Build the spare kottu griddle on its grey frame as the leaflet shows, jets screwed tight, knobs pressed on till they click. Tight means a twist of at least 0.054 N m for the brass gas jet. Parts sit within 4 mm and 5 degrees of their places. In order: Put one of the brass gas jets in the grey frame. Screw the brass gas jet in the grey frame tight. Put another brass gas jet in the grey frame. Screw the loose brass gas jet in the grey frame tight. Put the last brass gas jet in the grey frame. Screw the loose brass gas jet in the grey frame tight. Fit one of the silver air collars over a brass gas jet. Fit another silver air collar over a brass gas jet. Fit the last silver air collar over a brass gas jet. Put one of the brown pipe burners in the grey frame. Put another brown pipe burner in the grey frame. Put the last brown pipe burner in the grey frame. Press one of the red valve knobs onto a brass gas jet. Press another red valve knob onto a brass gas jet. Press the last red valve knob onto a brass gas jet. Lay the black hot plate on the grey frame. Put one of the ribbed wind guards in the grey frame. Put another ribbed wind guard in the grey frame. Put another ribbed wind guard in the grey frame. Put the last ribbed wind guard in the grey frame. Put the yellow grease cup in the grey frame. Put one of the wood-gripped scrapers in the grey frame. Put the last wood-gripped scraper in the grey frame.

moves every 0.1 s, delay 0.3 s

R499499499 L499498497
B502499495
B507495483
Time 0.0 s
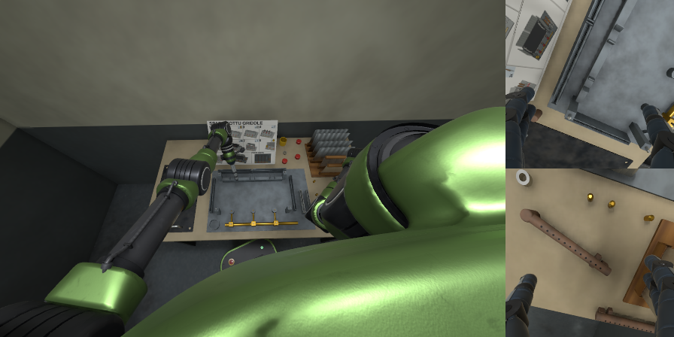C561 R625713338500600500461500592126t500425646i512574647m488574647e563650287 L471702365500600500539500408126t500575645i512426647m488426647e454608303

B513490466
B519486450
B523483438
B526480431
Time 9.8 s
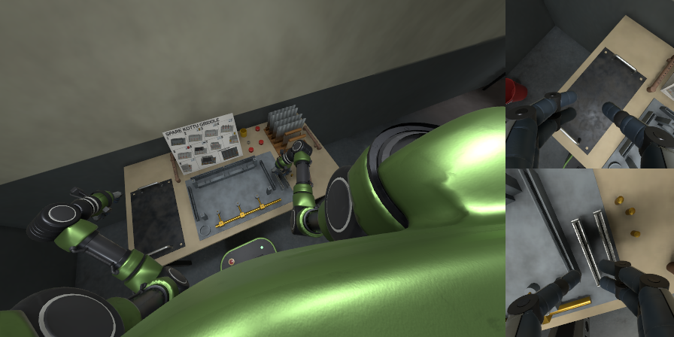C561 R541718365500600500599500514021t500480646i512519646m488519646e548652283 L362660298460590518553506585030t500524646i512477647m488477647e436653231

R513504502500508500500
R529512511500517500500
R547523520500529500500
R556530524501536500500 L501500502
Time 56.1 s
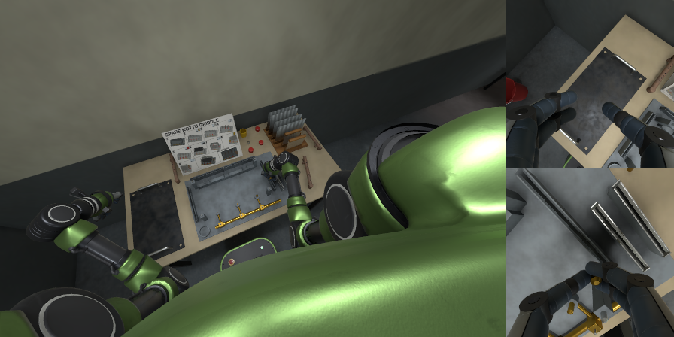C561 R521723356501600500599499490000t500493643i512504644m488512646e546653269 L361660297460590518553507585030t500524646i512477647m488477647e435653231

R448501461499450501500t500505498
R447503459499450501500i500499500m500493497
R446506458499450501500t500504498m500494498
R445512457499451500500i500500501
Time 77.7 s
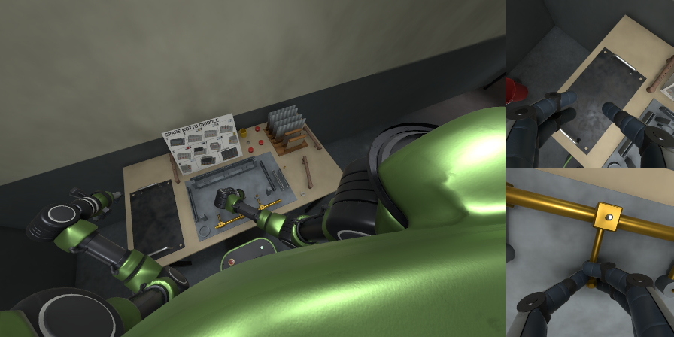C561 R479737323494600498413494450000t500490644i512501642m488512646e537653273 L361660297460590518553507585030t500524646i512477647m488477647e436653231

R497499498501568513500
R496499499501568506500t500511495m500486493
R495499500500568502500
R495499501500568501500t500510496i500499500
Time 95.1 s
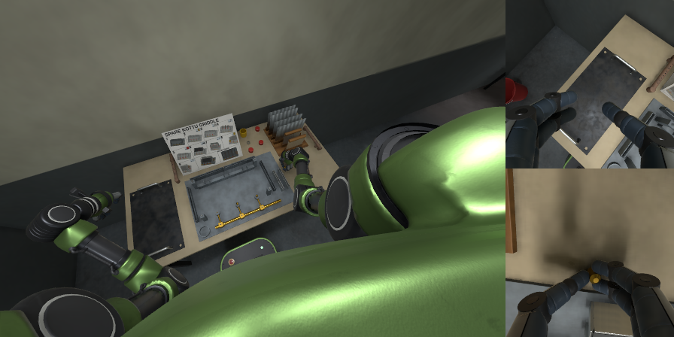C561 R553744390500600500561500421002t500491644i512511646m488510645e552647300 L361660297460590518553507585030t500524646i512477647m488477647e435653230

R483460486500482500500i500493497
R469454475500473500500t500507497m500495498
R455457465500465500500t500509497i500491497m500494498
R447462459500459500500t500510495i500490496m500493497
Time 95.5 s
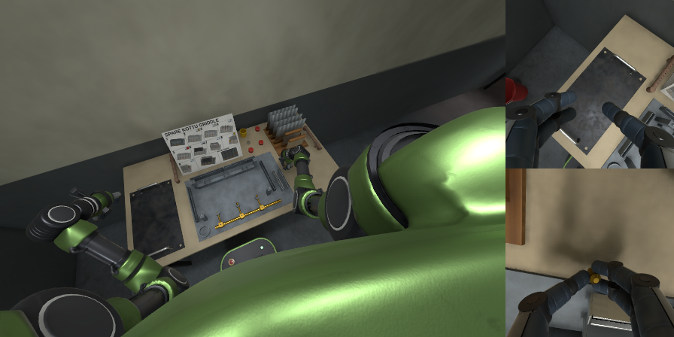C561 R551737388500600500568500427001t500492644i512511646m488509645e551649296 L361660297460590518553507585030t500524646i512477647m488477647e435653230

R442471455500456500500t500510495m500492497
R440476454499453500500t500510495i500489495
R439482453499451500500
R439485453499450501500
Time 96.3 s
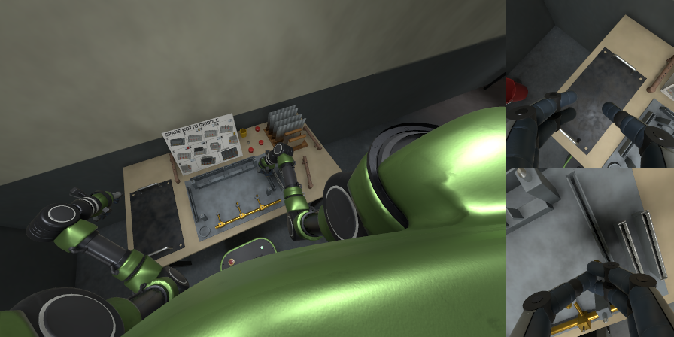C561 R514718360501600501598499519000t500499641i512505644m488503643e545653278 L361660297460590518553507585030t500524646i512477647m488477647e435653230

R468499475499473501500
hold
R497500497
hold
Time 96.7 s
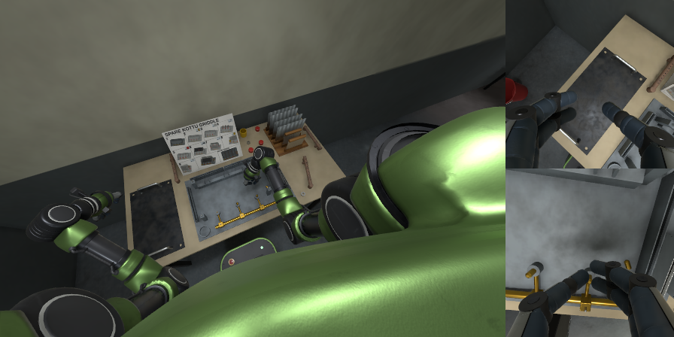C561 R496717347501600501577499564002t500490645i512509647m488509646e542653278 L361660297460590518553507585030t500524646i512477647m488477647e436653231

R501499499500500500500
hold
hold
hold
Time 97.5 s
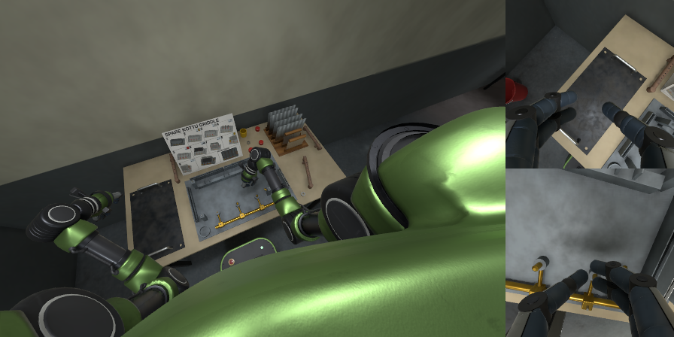C561 R496717346501600500575499566003t500489645i512509647m488510647e542653278 L361660297460590518553506585030t500524646i512477647m488477647e436653231

B512487500
B522476499
B531466499
B538459499
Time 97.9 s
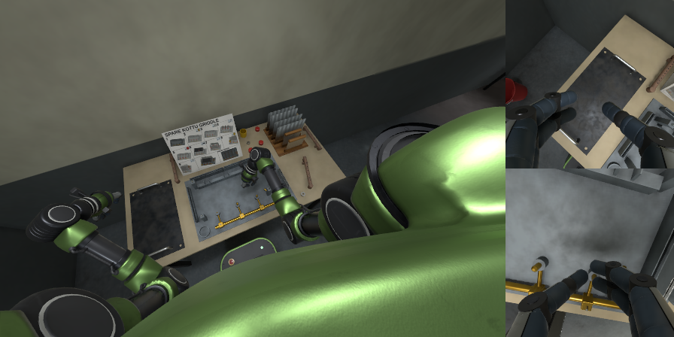C560 R496716348501600501575499566003t500489645i512509647m488510647e543653281 L362660298460590518553506585030t500524646i512477647m488477647e436653233

B543455499
B544453498
B542455499
B537460499
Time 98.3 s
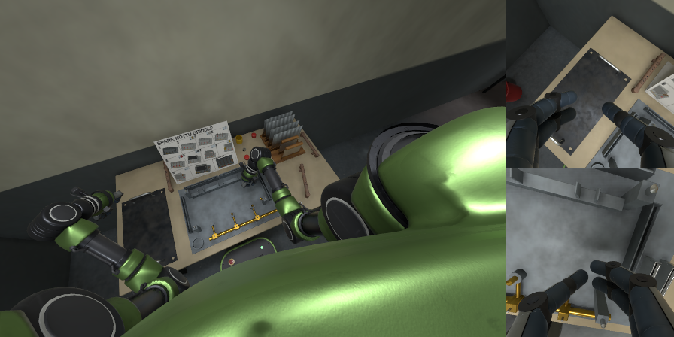C561 R496717347501600500575499566003t500489645i512509647m488510647e542653279 L362660298460590518553507585030t500524646i512477647m488477647e436653231

B530468499
B521477499
B511487500
hold
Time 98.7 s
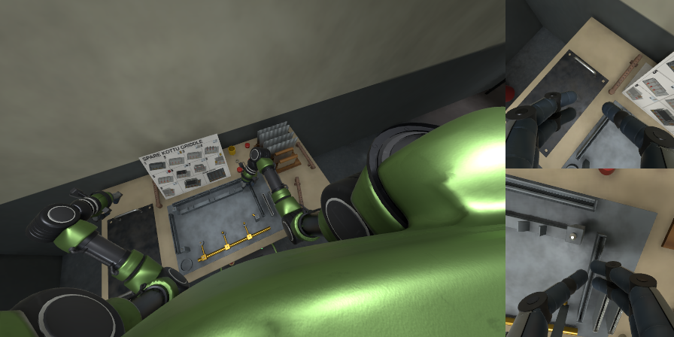C561 R495717345500600500575500566003t500489645i512509647m488510647e541653276 L361660296460590518553507585030t500524646i512477647m488477647e435653228

hold
hold
hold
hold
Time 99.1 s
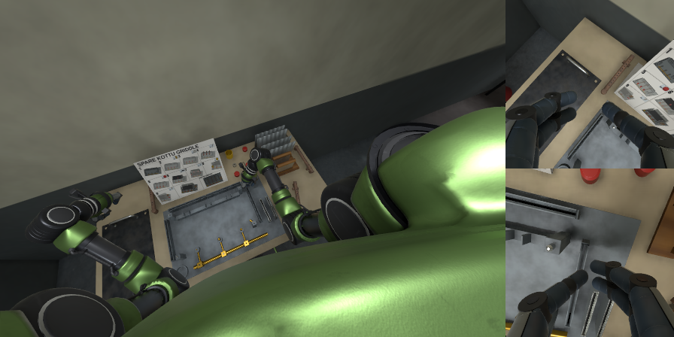C561 R495717346501600500575499566003t500489645i512509647m488510647e542653277 L361659296460590518553507585030t500524646i512477647m488477647e435653230

hold
hold
hold
hold
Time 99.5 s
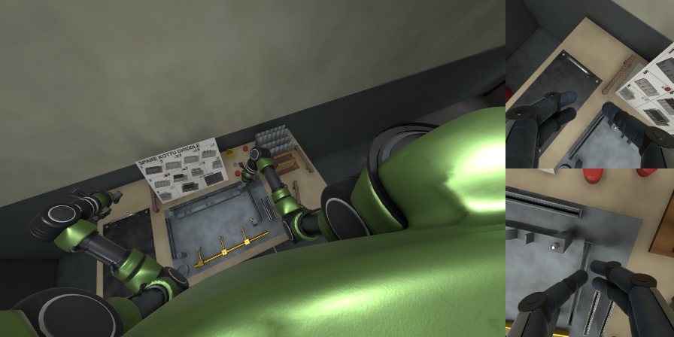C561 R496717347501600500575499566003t500489645i512509647m488510647e542653279 L361660298460590518553507585030t500524646i512477647m488477647e435653231

hold
hold
hold
R501503488500496500500t500495500i500505500m500505500
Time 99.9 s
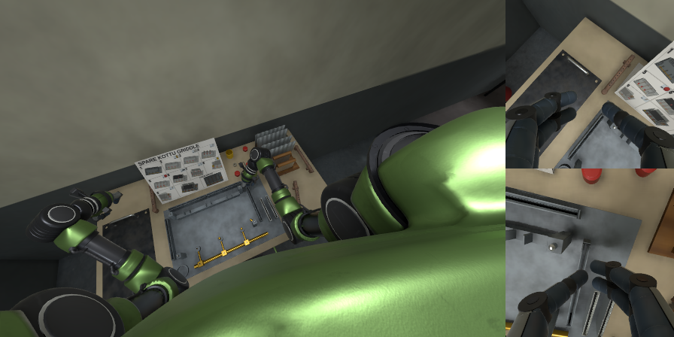C561 R496717347501600501575499566003t500489645i512509647m488510647e542653279 L361660297460590518553506585030t500524646i512477647m488477647e436653231

R502506474500492500500t500491500i500509500m500509500
R502510455500485500500
R502512443500480501500i500506500
R502514436500475501500
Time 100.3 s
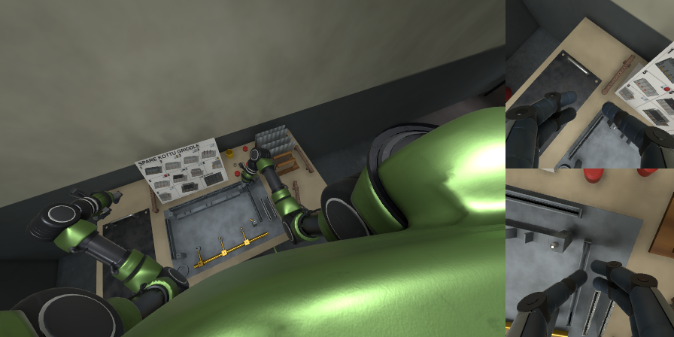C561 R496718343501600500572499569010t500485646i512513647m488513646e543653276 L361660297460590518553507585030t500524646i512477647m488477647e436653230

R502516434499473500500
R502519436499473500500
R502521439499475500500
R502523451499480500500
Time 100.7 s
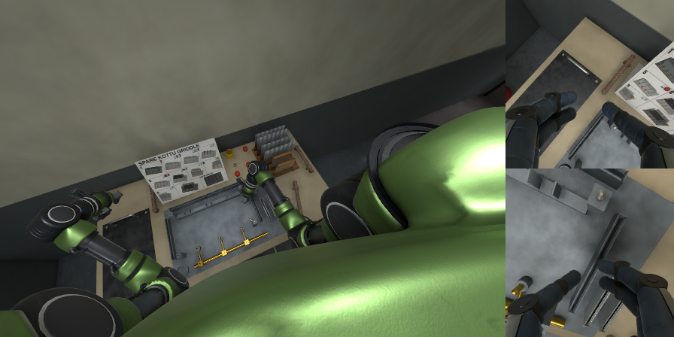C561 R496722324500600501552499586021t500480646i512518647m488518647e548653265 L361660297460590518553506585030t500524646i512477647m488477647e435653231

R502521465499486501500
R502515481499492501500
hold
R501502498500499500500
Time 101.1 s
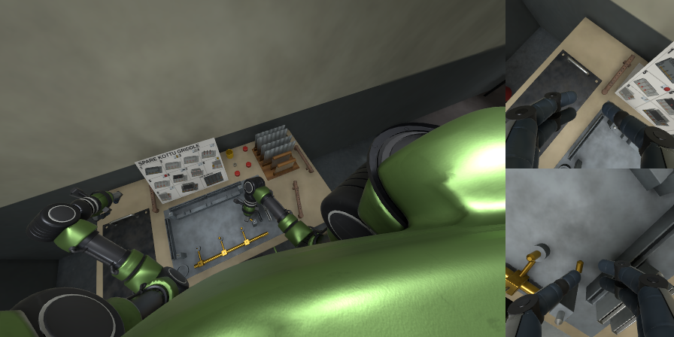C561 R497730306500600500528500596021t500480646i512519647m488518647e554653258 L361660298460590518553507585030t500524646i512477647m488477647e435653231

hold
hold
R500505498500498500500
R500510497500496500500
R500515497500495500500
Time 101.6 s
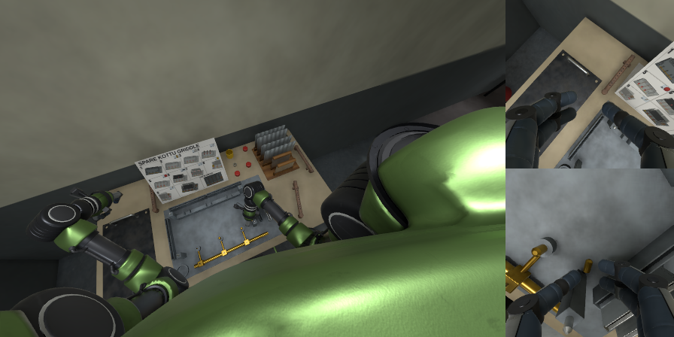C561 R497732304500600500525500597021t500480646i512519647m488518647e555653258 L361660298460590518553507585030t500524646i512477647m488477647e435653231

R500516498500495500500
R500517499
R501517499t500504500i500496500m500496500
R501516499t500505500i500495500m500495500
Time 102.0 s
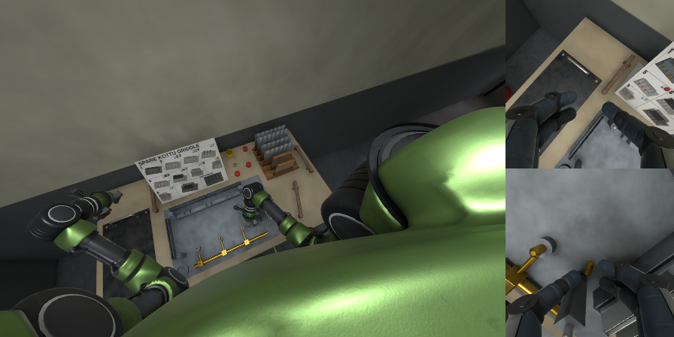C561 R496735303500600500521500598021t500480646i512519647m488518647e554653259 L361660298460590518553506585030t500524646i512477647m488477647e435653231

R501515499t500505500i500495500m500495500
R501510499t500505500i500495500m500495500
Rt500505500i500495500m500495500
Rt500505500i500495500m500495500
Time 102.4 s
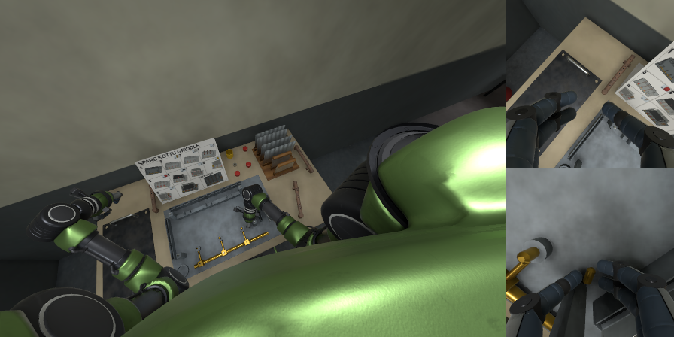C561 R496741303500600500519500598014t500484646i512515647m488515647e553653261 L361660298460590518553507585030t500524646i512477647m488477647e435653231

Rt500501500i500495500m500499500
Ri500494500
Rt500502499i500499499m500497499
Rt500508497i500496498m500493498
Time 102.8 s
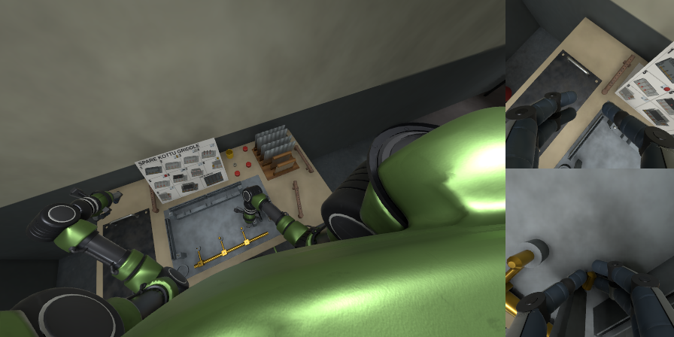C561 R496743303500600500519500598006t500488646i512510647m488512647e552653261 L361660298460590518553506585030t500524646i512477647m488477647e435653231

Rt500515494i500492496m500488496
Rt500518492i500489495m500485494
R501498500t500515492m500484493
R500489502t500514493m500483493
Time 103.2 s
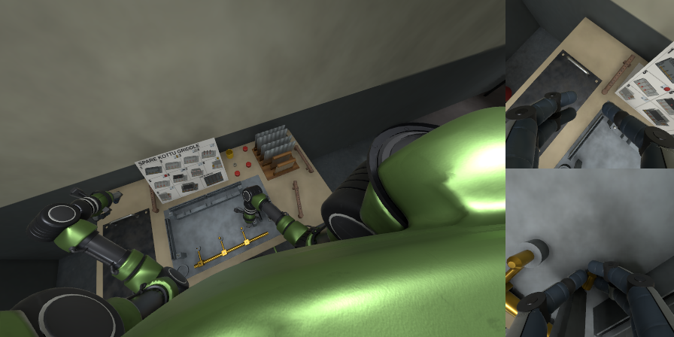C561 R496743303500600500519500598002t500490645i512506646m488511647e552653261 L361660298460590518553506585030t500524646i512477647m488477647e435653231

R499477508m500482492
R496470526
R496469546501501502500
R502474564506506508500
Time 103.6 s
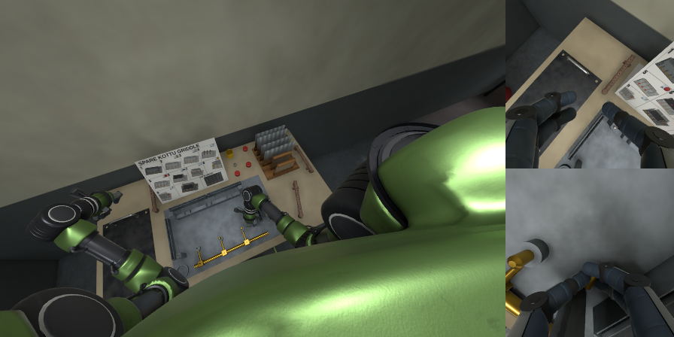C561 R496741304500600500519500598000t500493644i512500643m488512648e553653261 L361660298460590518553506585030t500524646i512477647m488477647e435653231

R512480570513512515500
R530487565522518523500
R545492555528522527500
R556497543534525528500
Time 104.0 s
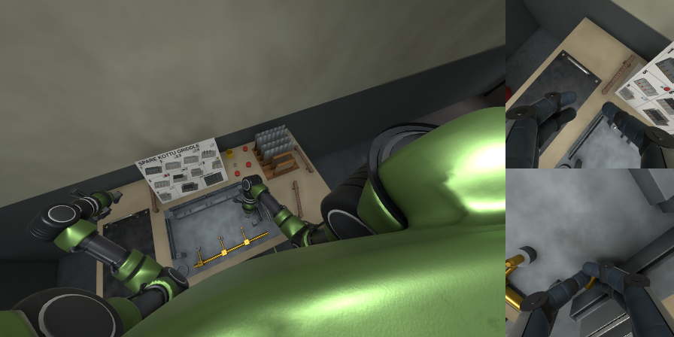C561 R496732320495600503523498597000t500493644i512500643m488512648e548653265 L361660298460590518553506585030t500524646i512477647m488477647e436653231

R559502535537526527500t500512494m500481491
R561508530540526524500
R562513529541526521500
R562518529541526517500
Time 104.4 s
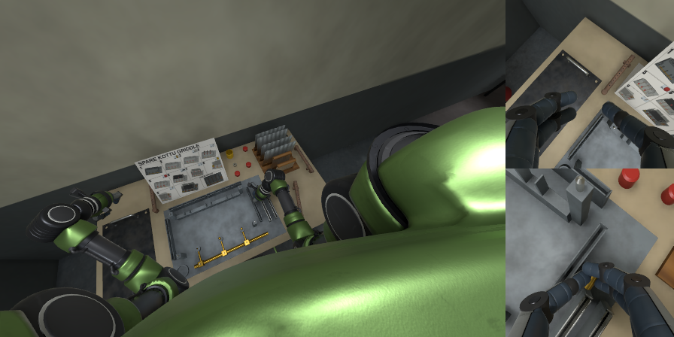C561 R509729339470588537550481585000t500493644i512500643m488512648e548652249 L361660297460590518553506585030t500524646i512477647m488477647e435653230

R561522529539525513500
R553523526533522509500
R543522521525517505500
R527516512515511502500
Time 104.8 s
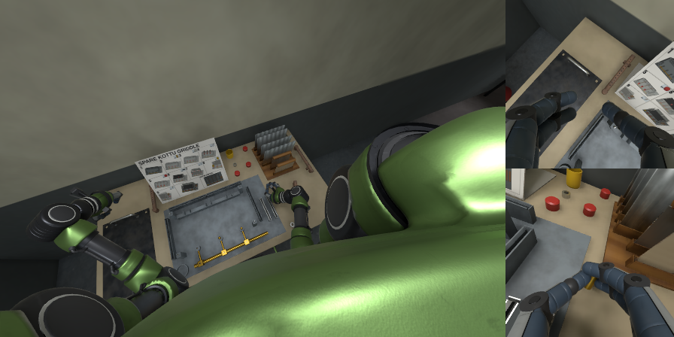C561 R529732352468552580577465553000t500493644i512500643m488512647e540651249 L361660298460590518553506585030t500524646i512477647m488477647e435653231

hold
hold
hold
Rt500511495m500480490
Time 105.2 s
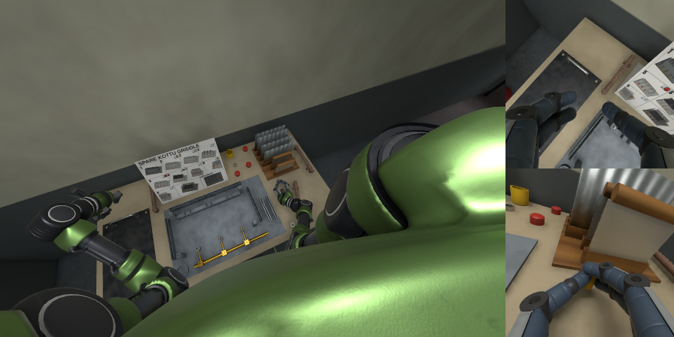C561 R542739358482525595587460528000t500493644i512500643m488512647e542653259 L361660298460590518553507585030t500524646i512477647m488477647e435653231

hold
hold
R500501499
R500503499
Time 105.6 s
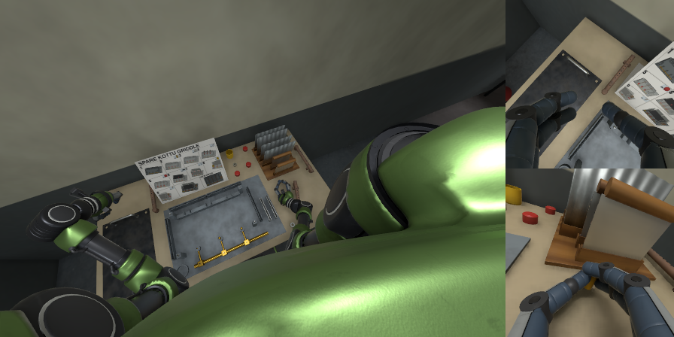C561 R543739359483525595587459526000t500492644i512500643m488512647e542653260 L361660298460590518553506585030t500524646i512477647m488477647e435653231

R500505499
R500506499
R501506499
R500507499
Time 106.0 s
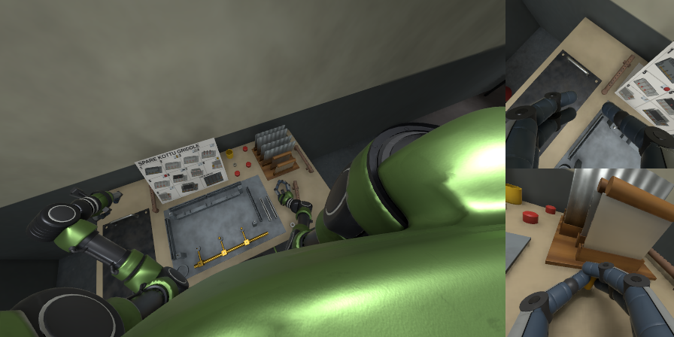C561 R543740358483525595587459526000t500492644i512500643m488512647e542653260 L361660298460590518553507585030t500524646i512477647m488477647e435653231

R501506500
R500507500
R500506500
hold
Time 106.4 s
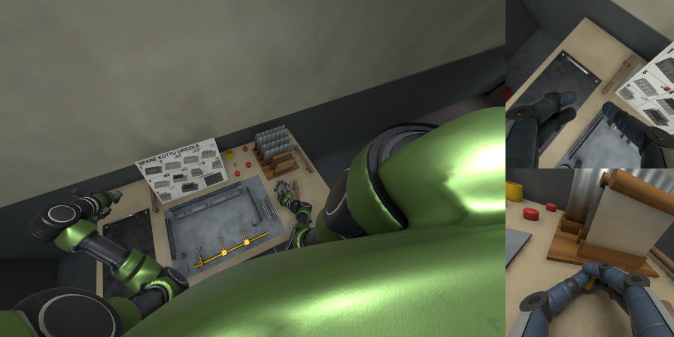C561 R543742358483525595587459526000t500492644i512500643m488512647e544653263 L361660298460590518553507585030t500524646i512477647m488477647e435653231

hold
R501499499
hold
hold
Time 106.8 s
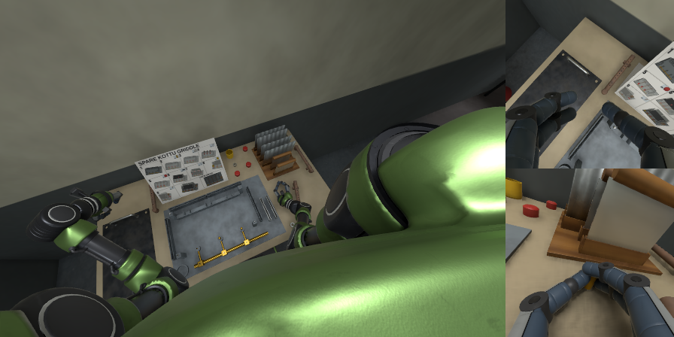C561 R543744359483525595587459526000t500492644i512500643m488512647e545653264 L361660298460590518553507585030t500524646i512477647m488477647e435653231

hold
hold
hold
Rt500509496i500496498m500484492
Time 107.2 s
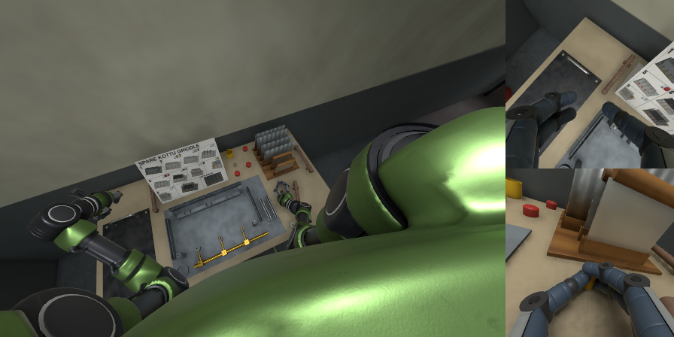C561 R543743359483525595587459526000t500492644i512500643m488512647e544653264 L361660298460590518553507585030t500524646i512477647m488477647e435653231

Rt500503499i500499500m500494498
Rt500499500i500501500m500501500
Rt500498500i500502500m500502500
Rt500497500i500503500m500503500
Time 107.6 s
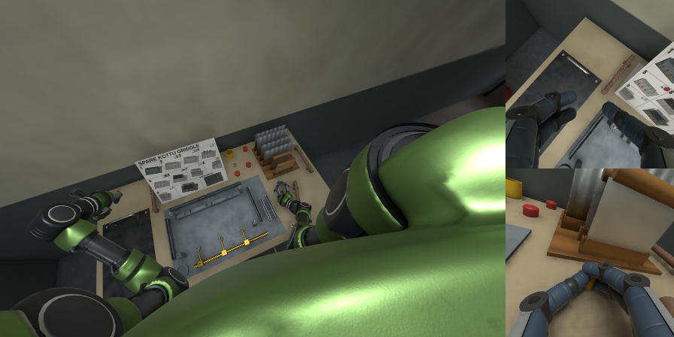C561 R543743359483525595587459526000t500492645i512500643m488512647e544653264 L361660298460590518553507585030t500524646i512477647m488477647e435653231

Rt500496500i500505500m500503500
Rt500491500i500513501m500507499
Ri500514502m500504499
Rt500495501i500512503
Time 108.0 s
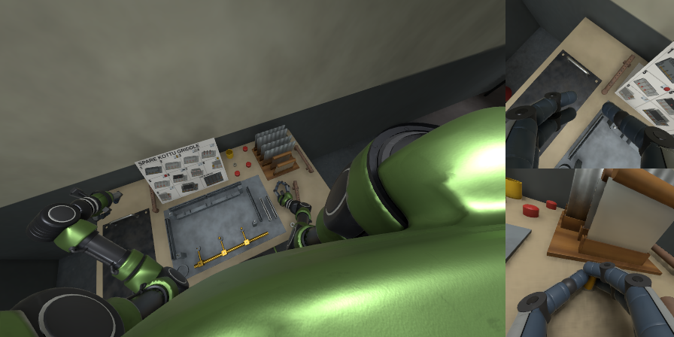C561 R543743359483525595587459526002t500489645i512502644m488515647e544653264 L361660298460590518553507585030t500524646i512477647m488477647e435653231

hold
hold
R500490500i500502500
R500479499i500501500
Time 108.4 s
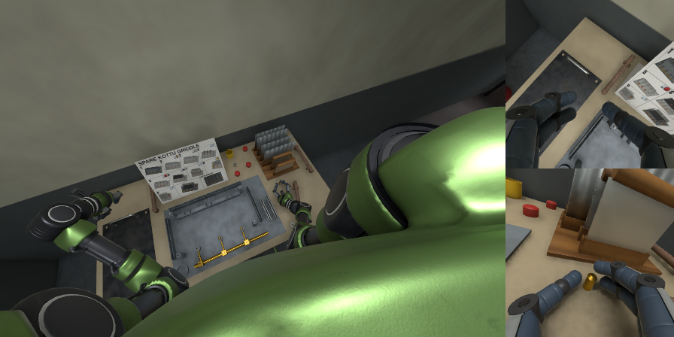C561 R543743359483525595587459526019t500481645i512516646m488519646e544653264 L361660298460590518553507585030t500524646i512477647m488477647e435653231

R500468499t500499500
R501463498
R501463499
R501467499
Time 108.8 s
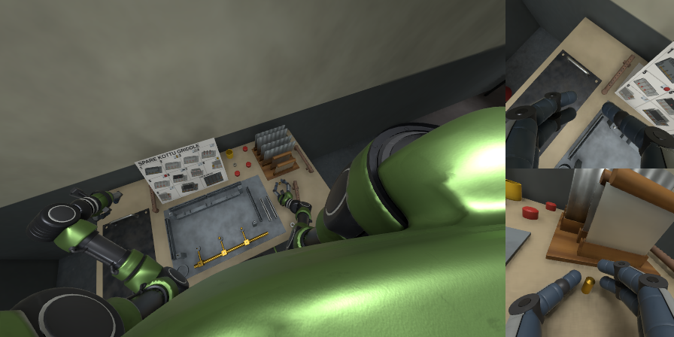C561 R543740359483525595587459527020t500481646i512518646m488519646e541653258 L361660298460590518553507585030t500524646i512477647m488477647e435653231

R500477500
hold
hold
hold
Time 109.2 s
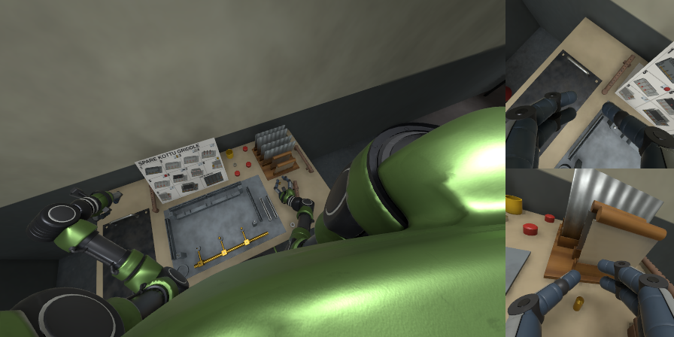C561 R543728359483525595587459527021t500480646i512518646m488519646e537651251 L361660298460590518553506585030t500524646i512477647m488477647e435653231

hold
R497501496496491499500i500501500
R495503493491482498500
R499506489485470494500
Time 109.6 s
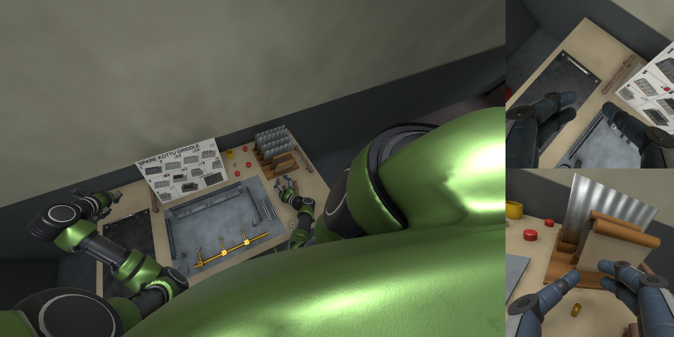C561 R543726359483525595587459527021t500480646i512518646m488519646e537651250 L361660298460590518553507585030t500524646i512477647m488477647e435653231

R508508485481462491500
R517509484480457487500
R523507485480455485500
R525505488481455482500
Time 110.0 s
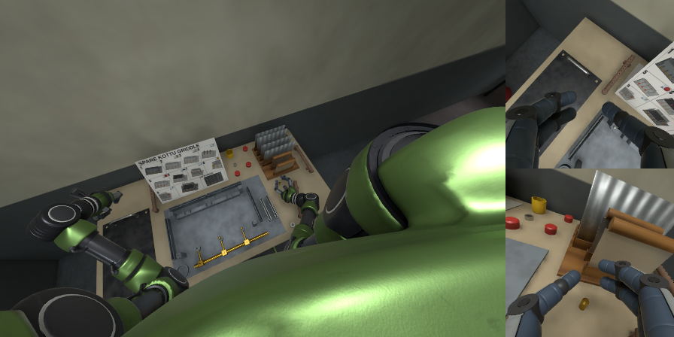C561 R541728356459539583573460555022t500480646i512519646m488519646e540653257 L361660298460590518553506585030t500524646i512477647m488477647e435653231

R524503491484455479500
R523503493489456475500
R521502494495457473500
R520502497497457473500
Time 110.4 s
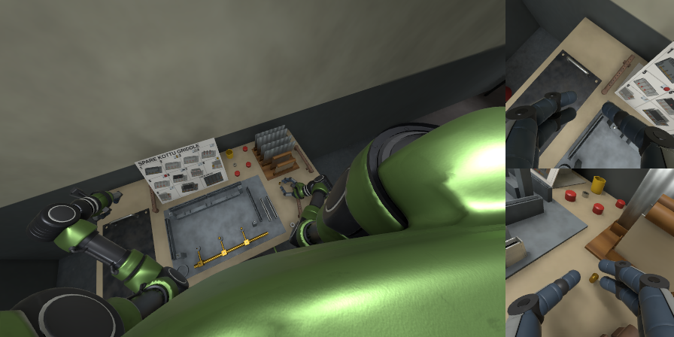C561 R548731350436563543527466590022t500480646i512519646m488519646e549653273 L361660298460590518553507585030t500524646i512477647m488477647e435653231

R517501502497456474500
R508500510497456475500
R497498516498456476500
R487497519502456476500
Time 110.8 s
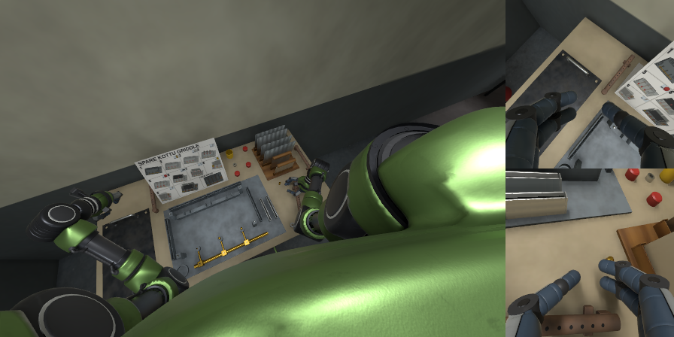C561 R555732348446584509470471591022t500480646i512519646m488519646e552652283 L361660297460590518553507585030t500524646i512477647m488477647e435653231

R481497519507456476500
R476498518512456478500
R474498517515457480500
R476499514515463485500
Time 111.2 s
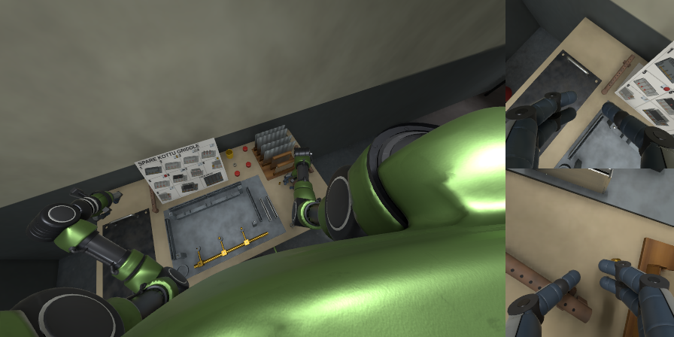C561 R553732353473596488423486562022t500480646i512519646m488519646e548651288 L361660297460590518553507585030t500524646i512477647m488477647e435653230

R480501511513470489500
R488502507508482494500
hold
hold
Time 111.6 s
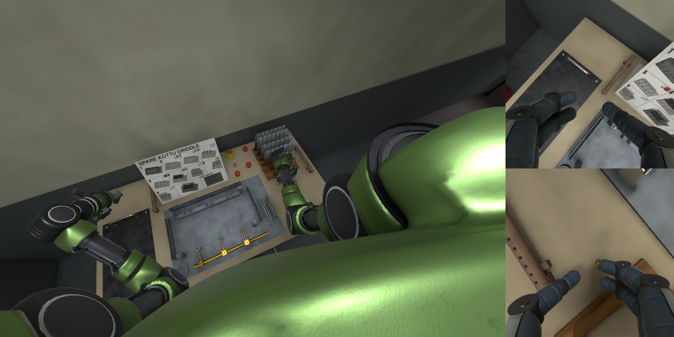C561 R546732359497600497402498519022t500480646i512519646m488519646e544652282 L361660297460590518553507585030t500524646i512477647m488477647e436653231

hold
hold
R500499499
hold
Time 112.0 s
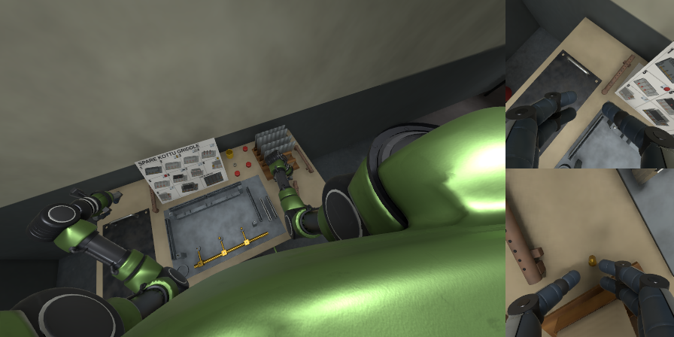C561 R544733360500600500401500512022t500480646i512519646m488519646e544652281 L361660297460590518553507585030t500524646i512477647m488477647e435653230

hold
R500499499
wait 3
R501511499
R500522499500499500500t500505500i500496500m500496500
R500531499t500506500i500495500
R500531500m500495500
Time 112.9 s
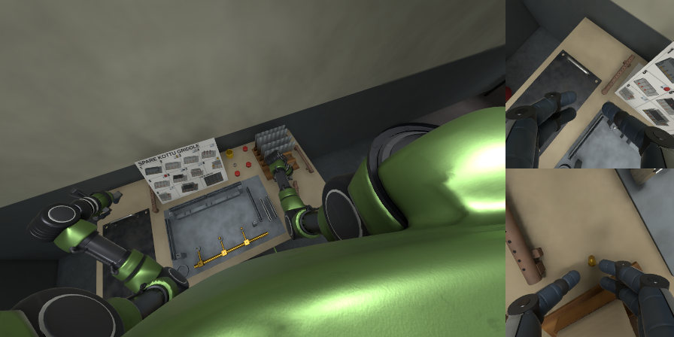C561 R544733360500600500401500512022t500480646i512519646m488519646e544652281 L361660297460590518553507585030t500524646i512477647m488477647e435653231

R501522499t500506500i500495500m500495500
Ri500495500m500495500
Ri500495500m500495500
Rt500505498i500497499m500497499
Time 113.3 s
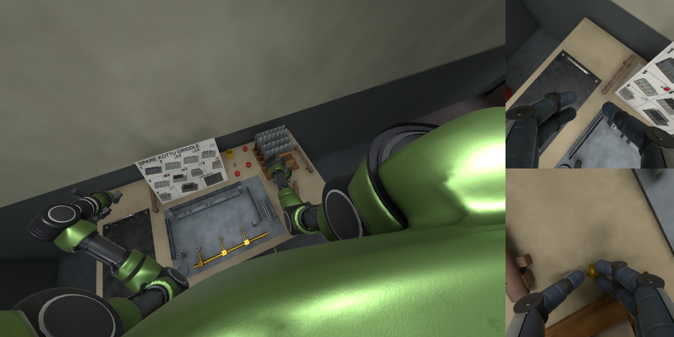C561 R544743360500600500401500511011t500486646i512514646m488514646e543652285 L361660297460590518553507585030t500524646i512477647m488477647e435653230

Rt500509496i500494498m500495498
Rt500508497i500495498
Rt500507497i500495498
Rt500505498
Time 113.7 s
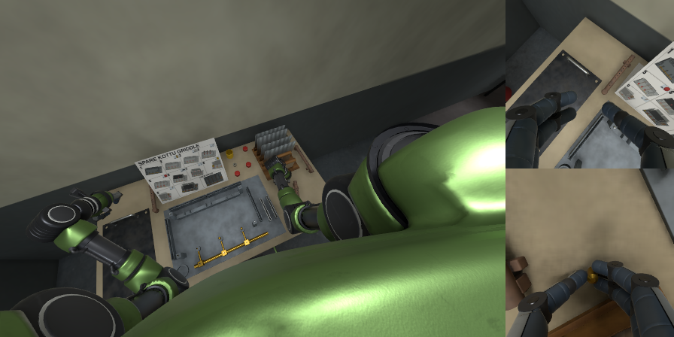C561 R544744360500600500401500511003t500491645i512511646m488510646e543652285 L361660297460590518553507585030t500524646i512477647m488477647e435653231

hold
R500497499
R500486499
R500470499
R500450500
